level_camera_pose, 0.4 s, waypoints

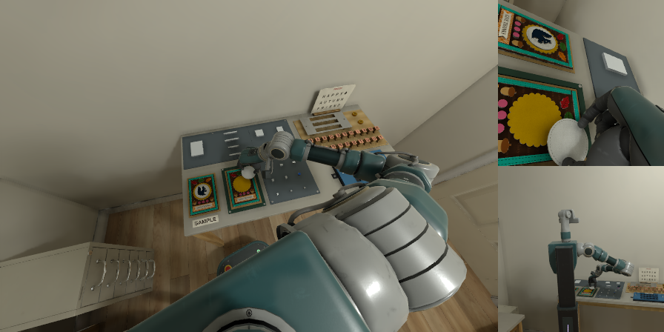R -4 625 334, -1 100 0, -95 -1 30, 27, tips 15 17 124, 15 74 125, 6 45 62, -10 42 56, -22 42 51. Base. Head -28 60. Camera 666, 0 87 49, 100 0 0
R499656334499600500405499530027t500500500i500500500m500500500r500500500l500500500 B500500500 E500500

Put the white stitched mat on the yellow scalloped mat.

R492659323499600500405499530012t501508499i501491498l501499501
